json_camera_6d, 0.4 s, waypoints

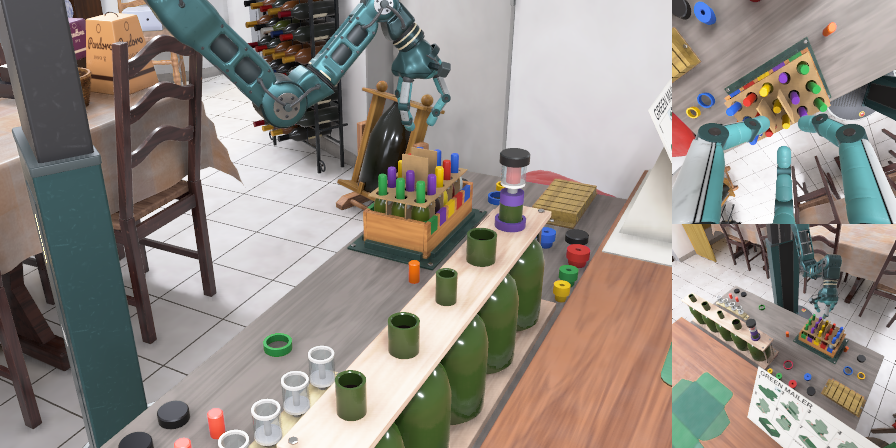R 164 -213 1516, 5 90 43, -100 4 3, 40, tips 0 -28 152, 24 14 152, -24 14 152. Base. Camera 751, -4 -90 -44
{"arm": {"position": [0.164, -0.213, 1.516], "rotation": [-0.007, 0.427, -0.904, -0.999, 0.041, 0.027], "gripper": 0.040, "thumb": [0.000, -0.028, 0.152], "index": [0.024, 0.014, 0.152], "middle": [-0.024, 0.014, 0.152]}, "base": [0.000, 0.000, 0.000]}

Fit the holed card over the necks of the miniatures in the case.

{"arm": {"position": [0.164, -0.236, 1.505], "rotation": [-0.008, 0.426, -0.905, -0.999, 0.037, 0.026], "gripper": 0.040, "thumb": [0.000, -0.028, 0.152], "index": [0.025, 0.014, 0.152], "middle": [-0.024, 0.014, 0.152]}, "base": [0.000, 0.000, 0.000]}
